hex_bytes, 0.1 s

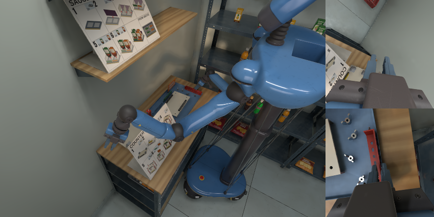R 342 1110 1327, -36 91 22, 52 0 85, 11. L -235 756 468, -47 87 -14, -88 -46 11, 20. Base. Camera 1984, 2 73 69, 100 -2 0

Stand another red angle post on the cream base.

7EC7FF82F800800800E15800800800800800800C96800800800
